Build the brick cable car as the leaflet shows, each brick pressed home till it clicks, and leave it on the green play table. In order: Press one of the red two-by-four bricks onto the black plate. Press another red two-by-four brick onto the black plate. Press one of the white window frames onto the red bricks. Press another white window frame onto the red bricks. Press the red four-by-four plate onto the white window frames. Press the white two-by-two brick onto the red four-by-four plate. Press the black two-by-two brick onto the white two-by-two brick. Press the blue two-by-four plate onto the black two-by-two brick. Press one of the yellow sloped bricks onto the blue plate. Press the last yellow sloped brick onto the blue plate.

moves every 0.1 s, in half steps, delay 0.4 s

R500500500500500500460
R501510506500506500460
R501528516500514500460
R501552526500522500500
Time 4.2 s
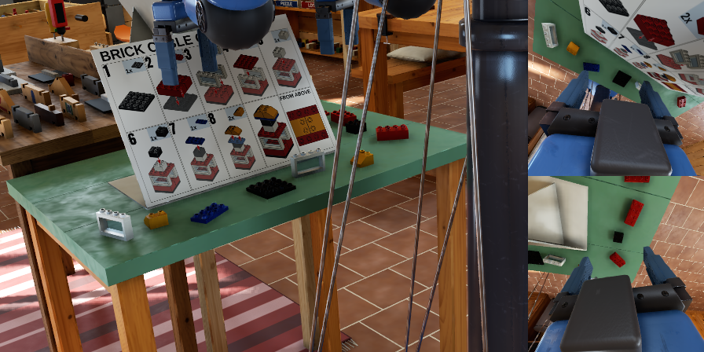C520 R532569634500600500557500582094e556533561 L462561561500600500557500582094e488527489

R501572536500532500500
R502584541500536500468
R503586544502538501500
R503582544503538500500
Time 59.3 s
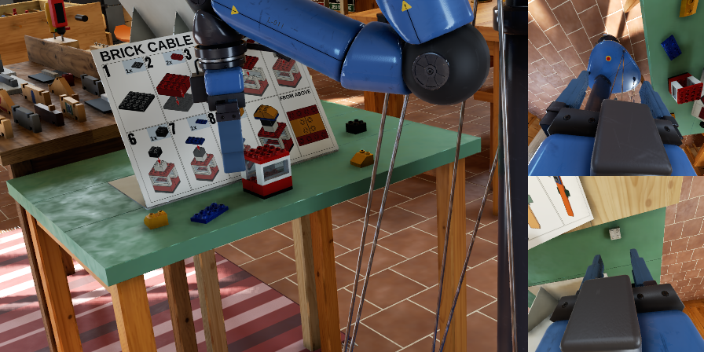C520 R495575685500600500586500551050e540514619 L481578494500600500494500600094e547542454

R500552500e500540500 L500550500e504540498
R500544500e500540500 L500546500e503538499
R500538500e500538500 L501538498e500538500
R500536500e500538500 L501536498e500540500
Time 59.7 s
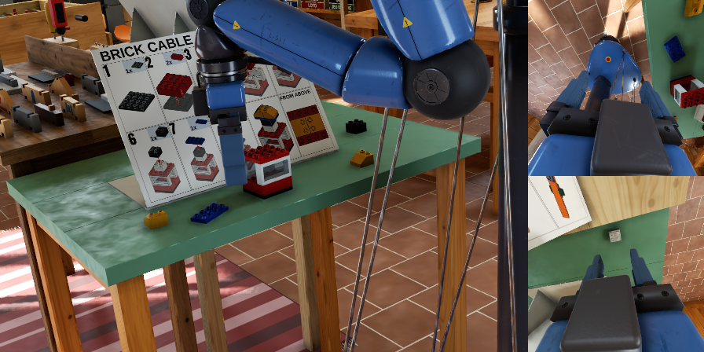C520 R495581685500600500586500551050e540518619 L481584494500600500494500600094e547547454

R500538500e500540500 L500540500e500540500
R500540500e500540500 L500542500e500540500
R500540500e500540500 L500538500e500540500
R500538500e500540500 L500538500e500540500
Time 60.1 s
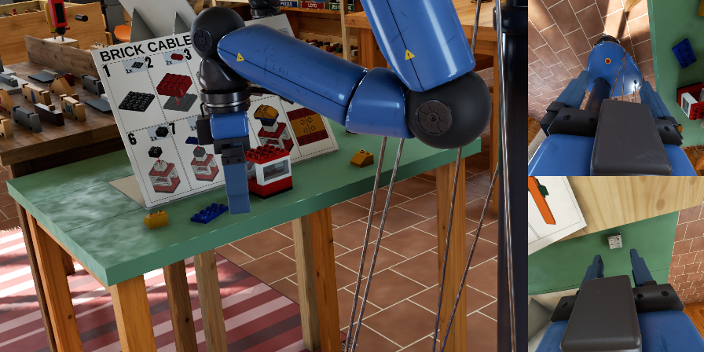C520 R495591685500600500586500551050e540527619 L481594494500600500494500600094e547555454

R500536500e500540500 L500536500e497540501
R500528500e500540500 L500528500e496542502
R500512500e500528500 L500512500e496528502
hold
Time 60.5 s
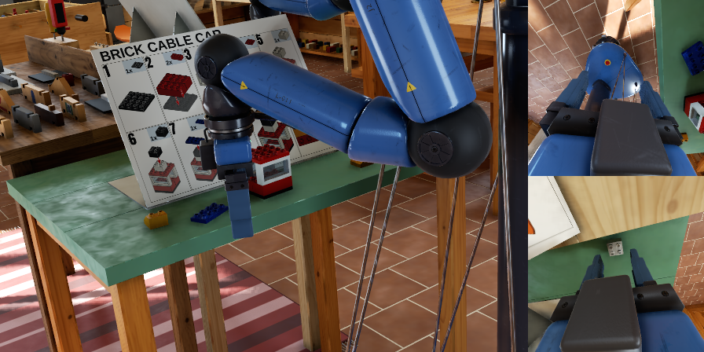C520 R495600685500600500586500551050e540536619 L481603494500600500494500600094e547564454

hold
hold
hold
R499508497500502500500
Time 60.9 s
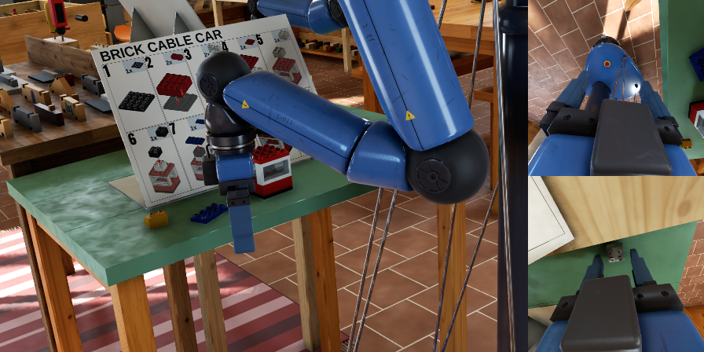C520 R494605685500600500586500551050e540544619 L481608494500600500494500600094e547572455

R501514496
R501524496
R500530500
R500524500
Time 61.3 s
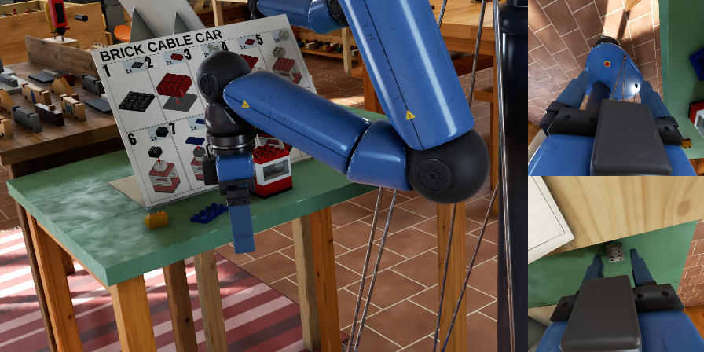C520 R494605685500600500586500551050e540544619 L481608494500600500494500600094e547572454

R500516500
hold
hold
R500500500500500500460
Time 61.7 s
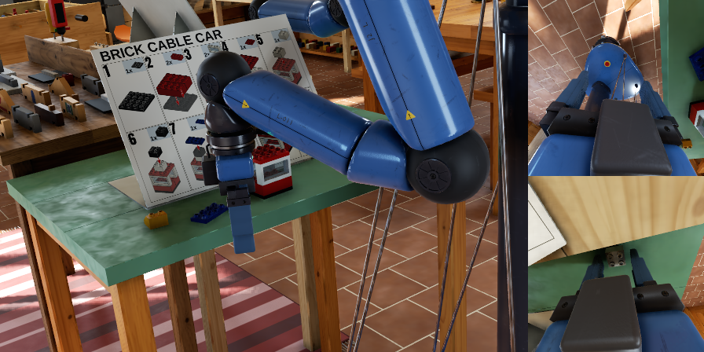C520 R494611685500600500587500550050e540544619 L481608494500600500494500600094e547572455

R500500500500500500460
R500500500500500500460
hold
hold
hold
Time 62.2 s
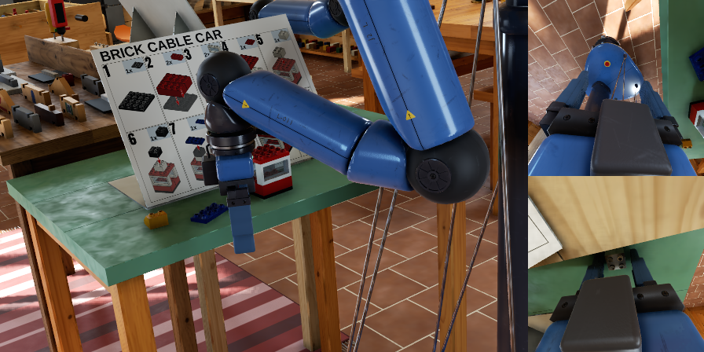C520 R494612685500600500587500550050e539543619 L481608494500600500494500600094e547572454

R500498500500500500460
R500498500500500500469
R500500500
hold
L500500500
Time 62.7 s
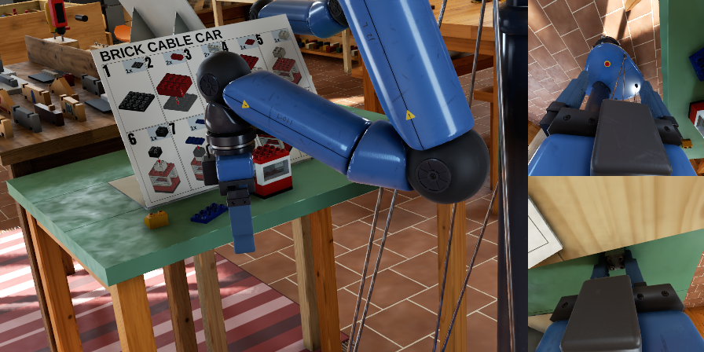C520 R494612685500600500587500550031e539543619 L481608494500600500494500600094e547572454

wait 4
R500496500 L500498500
R500488500e500488500 L500490500e500488500
R500478500e500474500 L500476500e500476500
R500466500e500464500 L500466500e500464500
R501456498e500460500 L501458498e500460500
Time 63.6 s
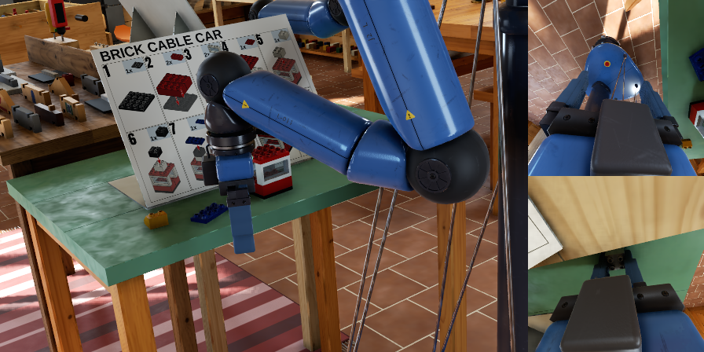C520 R494612685500600500587500550031e539543619 L481608494500600500494500600094e547572454

R501448498e501460498 L501448498e497460501
R501450498e500460500 L500450500e497460501
R500454500e500458500 L500454500e497460501
R500458500e500458500 L500458500e500460500
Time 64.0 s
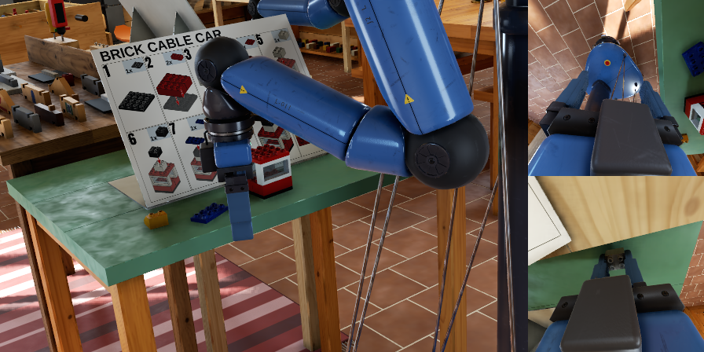C520 R494606685500600500587500550031e539539619 L481602495500600500494500600094e547568455

R500458500e500458500 L500460500e500460500
R500462500e500458500 L500462500e501460498
R500462500e500458500 L500460500e500460500
R501460498e500460500 L500460500e500460500
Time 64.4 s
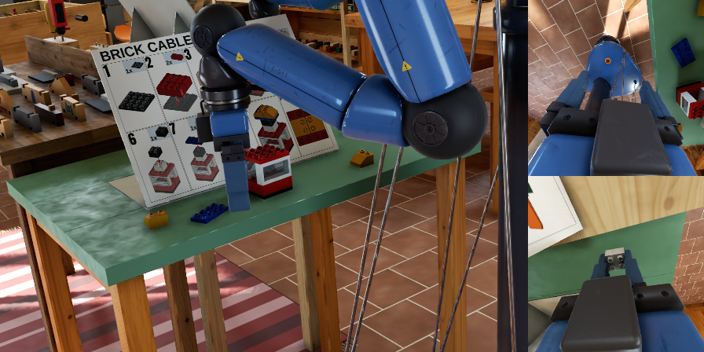C520 R494595685500600500587500550031e540530619 L481591494500600500494500600094e546558455

R500458500e500460500 L500460500e500460500
R500460500e500460500 L500460500e500460500
R500462500e500460500 L500462500e501460498
R501460498e500460500 L500462500e501460498
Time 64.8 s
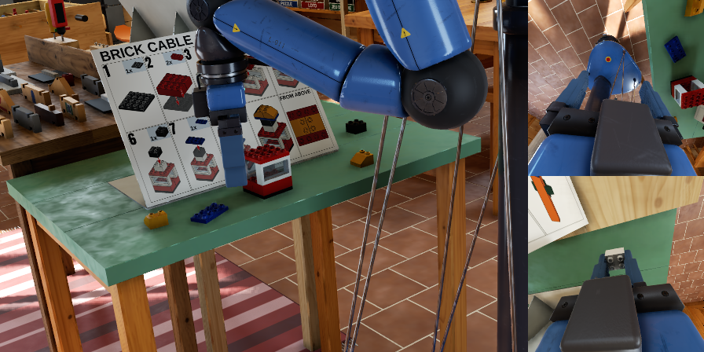C520 R494586685500600500587500550031e539520619 L481582494500600500494500600094e546549455

R500458500e500458500 L501460498e501458498
R500458500e500458500 L501456498e500458500
R500460500e499458502 L500460500e500458500
R501470498e499456502 L500470500e504458498
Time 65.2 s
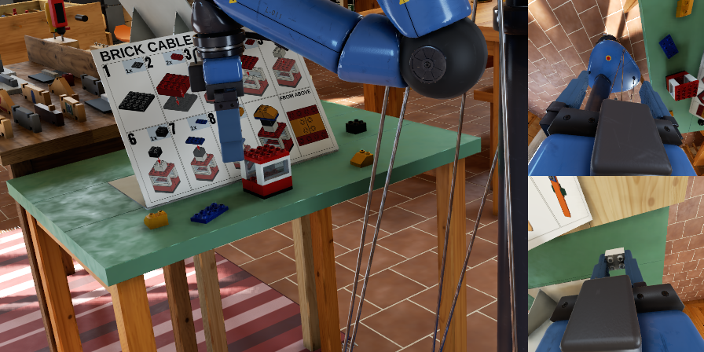C520 R494576685500600500587500550031e540509619 L481572495500600500494500600094e546538455

R500482500e499468502 L500482500e504468498
R500492500
hold
hold
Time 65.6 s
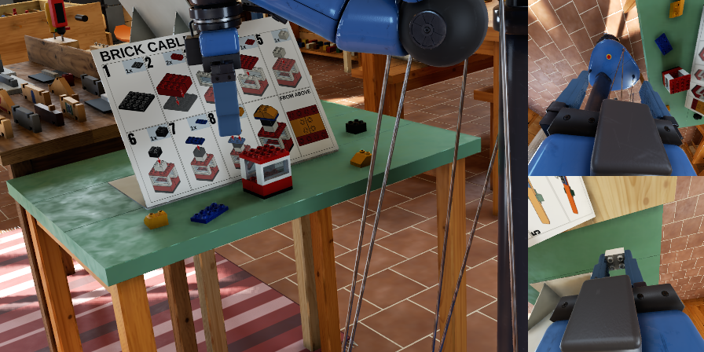C520 R494568685500600500587500550031e539500619 L481564494500600500494500600094e547529455

hold
hold
R518502488
R539506471
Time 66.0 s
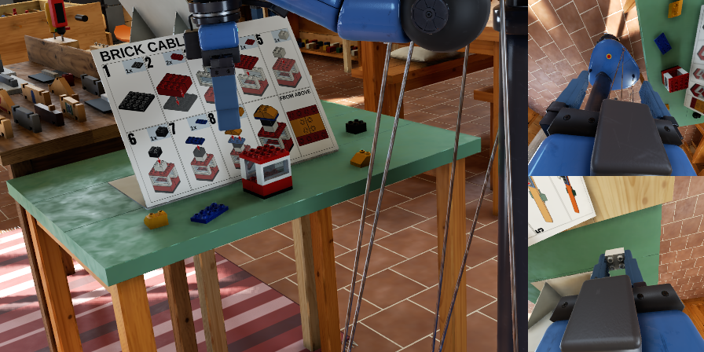C520 R494567685500600500587500550031e539498619 L481563494500600500494500600094e547527454

R563510453
R576512440
R584514429498498499500
R590514421
R590516413498498499500
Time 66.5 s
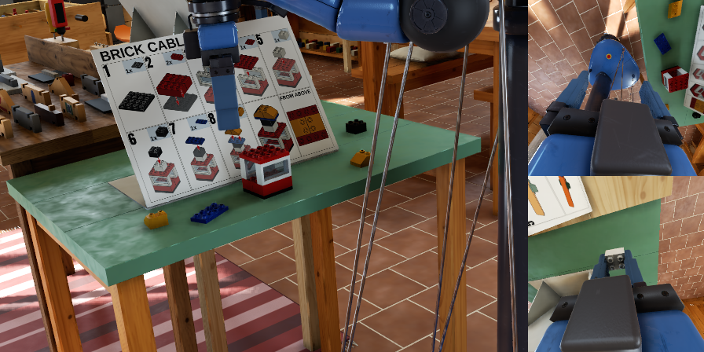C520 R498568682500600500587500550031e543505615 L481563495500600500494500600094e547527455

R584518407
R578518403500498500500
R571516398500496500500
R561516392498496499500
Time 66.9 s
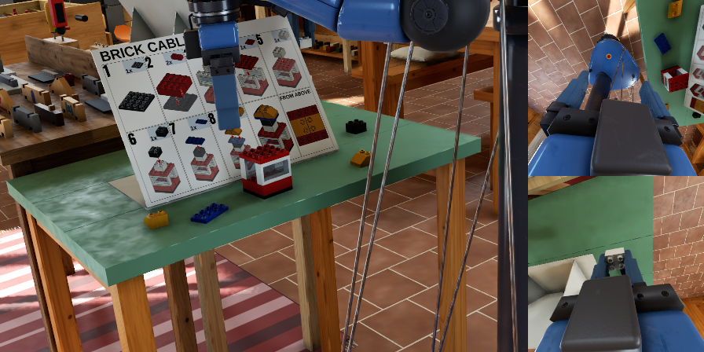C520 R519571664500600500586500551031e561525593 L481563495500600500494500600094e547527455

R549518388
R534518385498498499500
R517516381500496500500
R497516380
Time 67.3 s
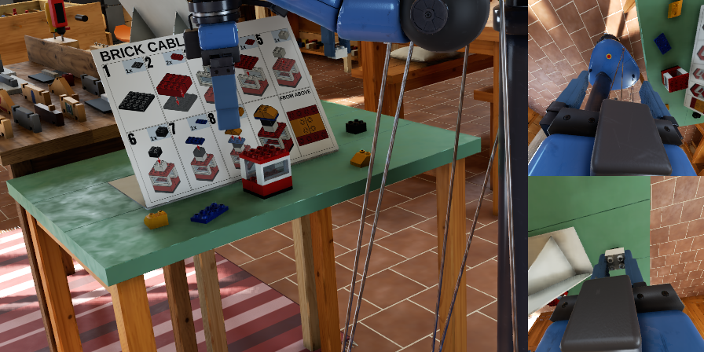C520 R534575645500600500585500552031e571532576 L481563495500600500494500600094e547527455

R481516381498498499500
R465518384497498501500
R448518390499496502500
R434518398
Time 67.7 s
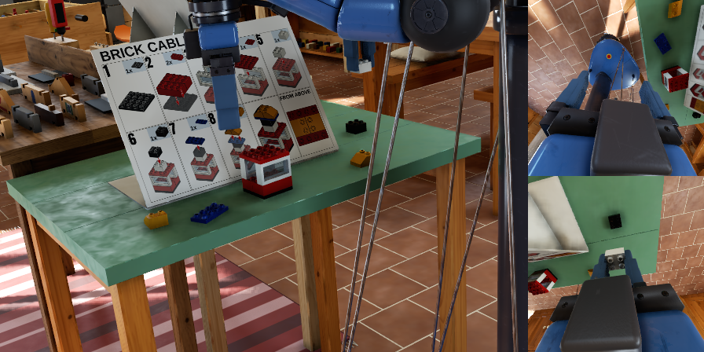C520 R541579616500600501584500555031e588533550 L481563494500600500494500600094e547527455

R423516403
R416516410497498501500
R408516414
R403516418497498501500
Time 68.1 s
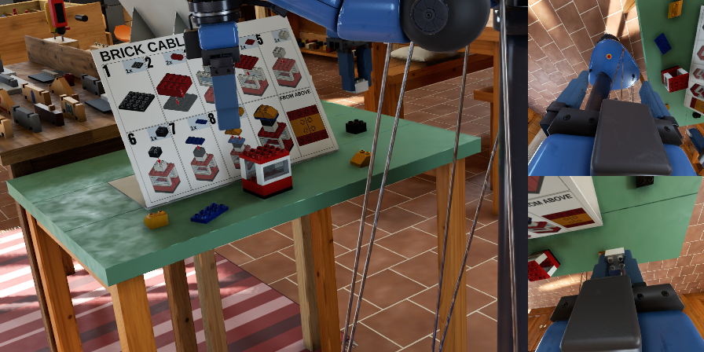C520 R533582591501600501583499556031e600532549 L481563494500600500494500600094e547527455

R398516422
R400516430499498502500
R407514437
R428508454
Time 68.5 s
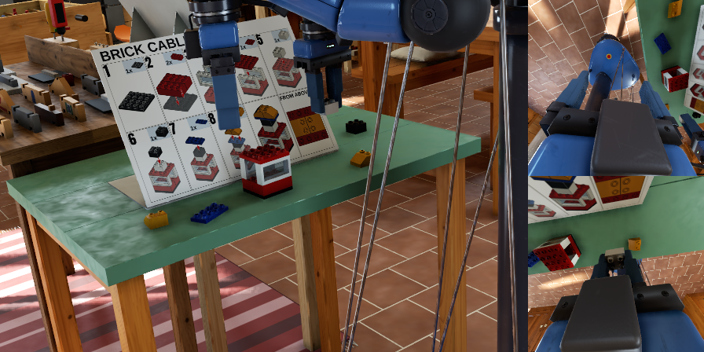C520 R515586572501600501582499558031e590534558 L481563495500600500494500600094e547527455

R451504472
R473502487
hold
hold
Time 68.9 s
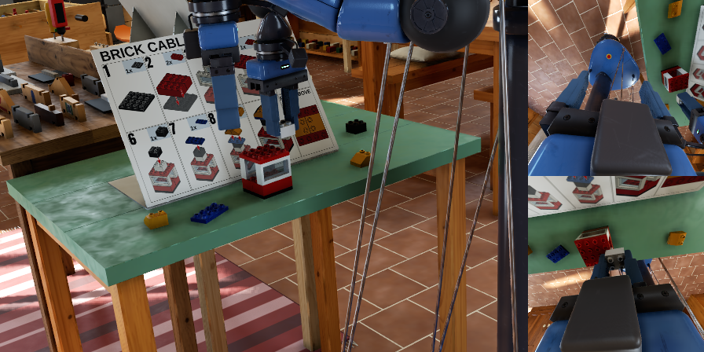C520 R495590557501600501581499559031e573534559 L481563494500600500494500600094e547527454

hold
R500500500
hold
hold
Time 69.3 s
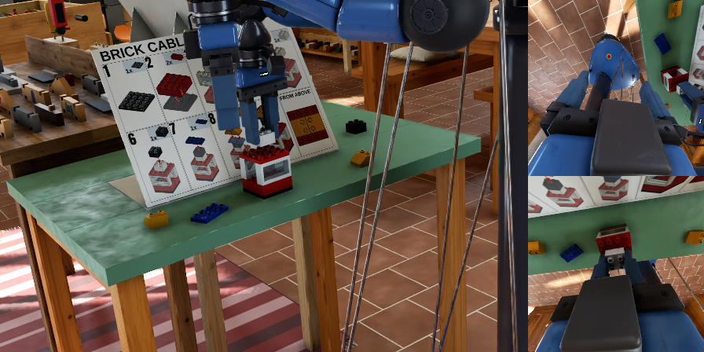C520 R490590554500600500581500559031e569534559 L481563494500600500494500600094e547527455

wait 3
R500508500500498500500
R500518500
R500518500
R500512500
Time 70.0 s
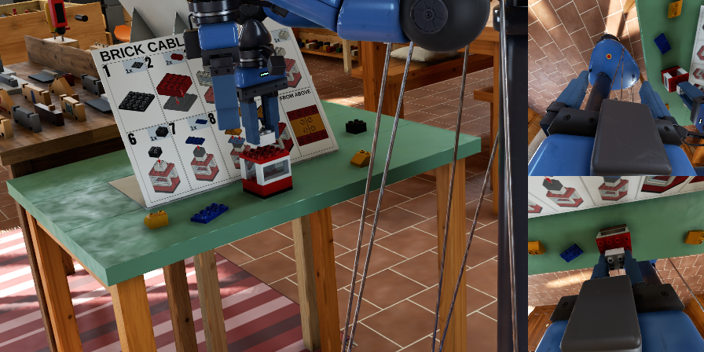C520 R490590554500600500581500559031e570534559 L481563494500600500494500600094e547527455

R500512500
R500516500
R500520500
R500522500
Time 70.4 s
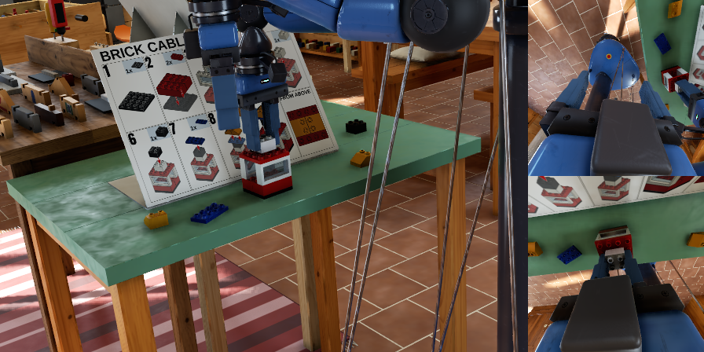C520 R490593554500600500581500559031e570534559 L481563494500600500494500600094e547527455

hold
L497500501
hold
hold
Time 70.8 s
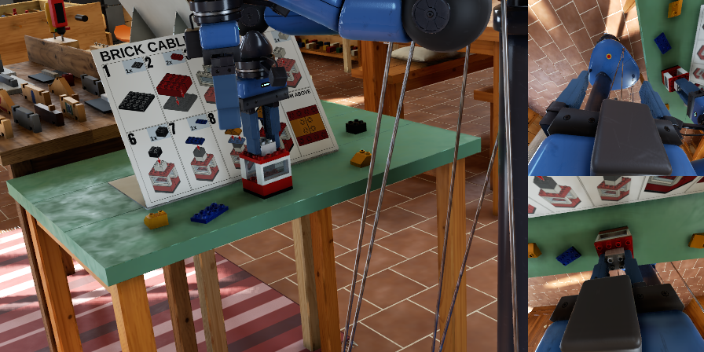C520 R490595554500600500581500559031e569534559 L482563494500600500494500600094e547527455

R500510500
R500500500500500500512
R500498500
hold
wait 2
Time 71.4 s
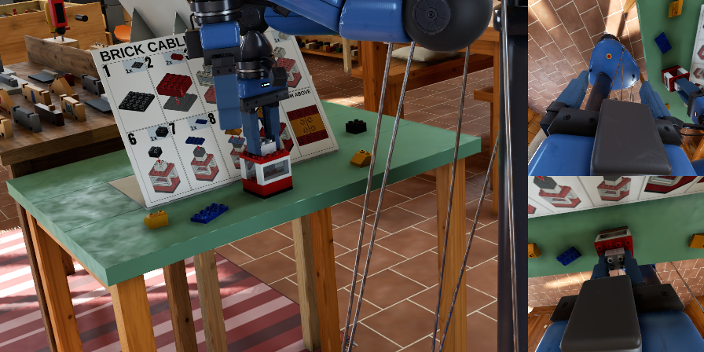C520 R490595554500600500581500559031e569534559 L482563494500600500494500600094e547527454

hold
R500496500
R500478500
R501458503500500500507
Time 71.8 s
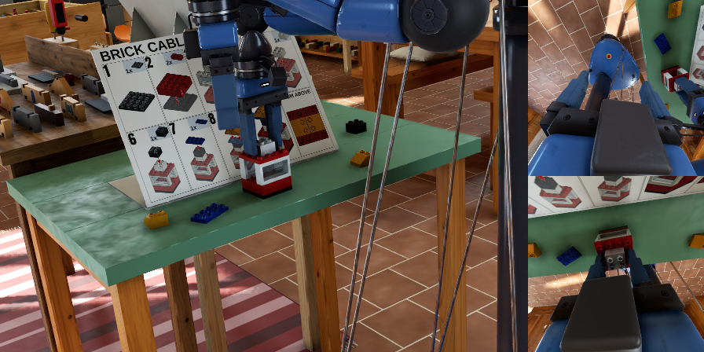C520 R490594554500600500581500559043e570534559 L481563494500600500494500600094e547527455

R510448514
R521448529
R542464552500502500500
R561484575
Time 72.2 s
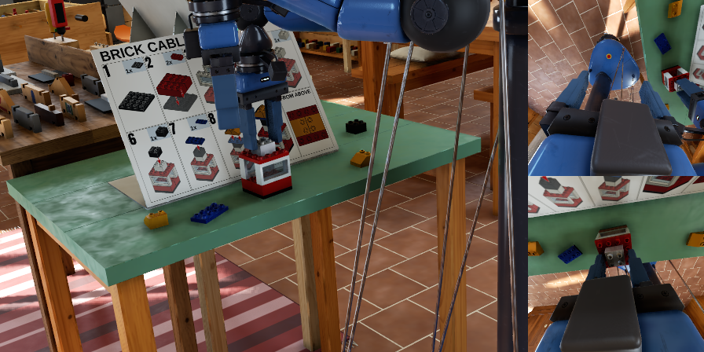C520 R490590555500600500581500559043e570534559 L481563494500600500494500600094e547527455

R572498580500502500500
R577504579500502500500
R578506577501502498500
R579508575501502498500
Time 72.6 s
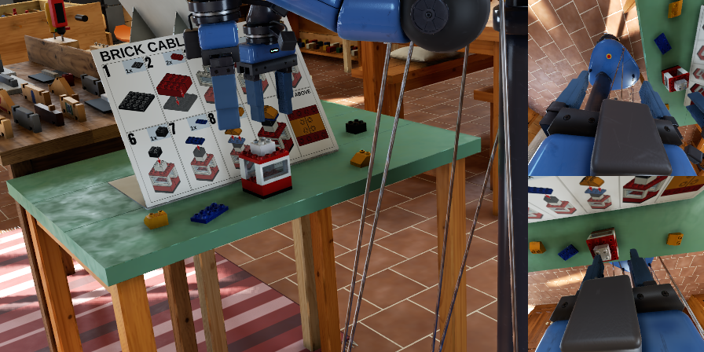C520 R498582566500600500581500558050e578534560 L481563494500600500494500600094e547527455

R578508574
R577506576503504499500
R572506582
R564510587501502498500
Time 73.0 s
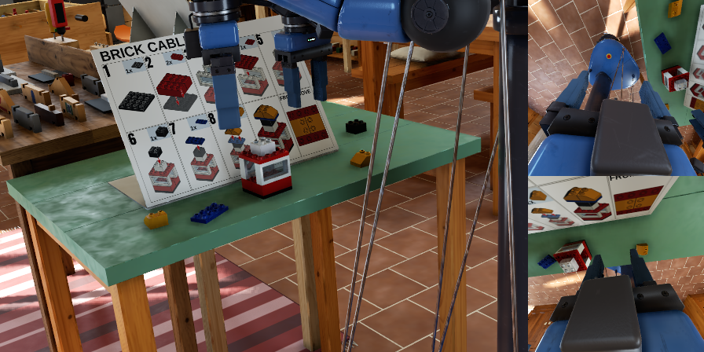C520 R516582583500600499582501557050e590534556 L481563494500600500494500600094e547527455

R554514592501502498500
R542524596501502498500
R527542593501502498500
R514558589
